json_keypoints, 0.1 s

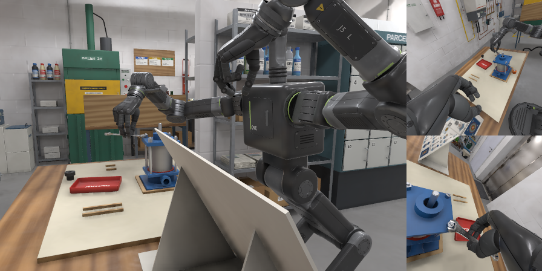R 537 -161 182, 9 0 -100, 62 78 5, 9, tips 15 32 124, 24 56 125, 6 56 126, -10 42 56, -22 42 51. L 360 331 343, -22 -31 -93, -82 58 0, 14, tips 15 -32 125, 24 -62 125, 6 -61 125, -10 -40 66, -21 -39 59. Base. Camera 660 886 343, -36 -92 -16, -93 37 1
{"right": {"points": [526.4, -160.9, 301.2, 527.6, -172.9, 180.9, 545.9, -149.9, 182.3], "thumb": [15.1, 31.7, 124.4], "index": [24.1, 56.3, 125.4], "middle": [6.3, 55.9, 126.0], "ring": [-10.1, 42.1, 56.0], "little": [-22.0, 42.0, 50.8]}, "left": {"points": [386.4, 368.2, 454.2, 346.4, 341.1, 343.1, 374.5, 321.3, 343.1], "thumb": [14.7, -32.1, 124.5], "index": [23.7, -61.6, 125.3], "middle": [5.8, -61.4, 124.9], "ring": [-9.5, -39.9, 65.5], "little": [-21.5, -38.6, 59.3]}, "base": [0.0, 0.0, 0.000]}

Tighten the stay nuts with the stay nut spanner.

{"right": {"points": [523.3, -159.6, 301.1, 527.3, -168.0, 181.0, 539.8, -152.4, 182.0], "thumb": [16.0, 42.8, 121.5], "index": [23.1, 51.4, 123.7], "middle": [5.8, 50.3, 123.6], "ring": [-10.6, 41.6, 56.6], "little": [-21.6, 42.0, 50.7]}, "left": {"points": [386.4, 368.1, 454.2, 346.3, 341.2, 343.0, 374.7, 321.2, 343.1], "thumb": [14.8, -31.8, 124.6], "middle": [5.8, -61.5, 125.0], "ring": [-9.5, -39.9, 65.6], "little": [-21.3, -38.6, 59.4]}, "base": [0.0, 0.1, 0.000]}
